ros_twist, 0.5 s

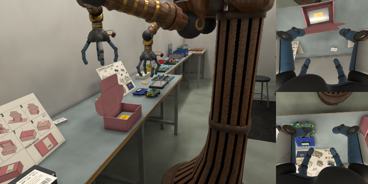R 481 -181 1025, 1 0 -100, 70 71 0, 100, tips 0 -60 178, 60 0 179, 0 60 179, -60 0 179. L 599 248 1189, -1 0 -100, -67 74 0, 151, tips 0 87 179, 85 0 179, 0 -84 179, -85 0 179. Base. Camera -125 1203 1362, 43 -85 -31, -90 -44 -4

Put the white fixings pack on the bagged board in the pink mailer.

right_twist: {linear: {x: 0.000, y: 0.000, z: 0.000}, angular: {x: 0.00, y: 0.00, z: 0.00}}
right_gripper: {position: 0.100}
right_thumb: {thumb_x: 0.000, thumb_y: 0.000, thumb_z: 0.000}
right_index: {index_x: 0.000, index_y: 0.000, index_z: 0.000}
right_middle: {middle_x: 0.000, middle_y: 0.000, middle_z: 0.000}
right_ring: {ring_x: 0.000, ring_y: 0.000, ring_z: 0.000}
left_twist: {linear: {x: 0.167, y: 0.094, z: -0.057}, angular: {x: -0.01, y: 0.00, z: -0.08}}
left_gripper: {position: 0.138}
left_thumb: {thumb_x: 0.000, thumb_y: -0.013, thumb_z: 0.001}
left_index: {index_x: -0.015, index_y: 0.000, index_z: 0.001}
left_middle: {middle_x: 0.000, middle_y: 0.013, middle_z: 0.001}
left_ring: {ring_x: 0.012, ring_y: 0.000, ring_z: 0.000}
cmd_vel: {linear: {x: 0.000, y: 0.000}, angular: {z: 0.000}}
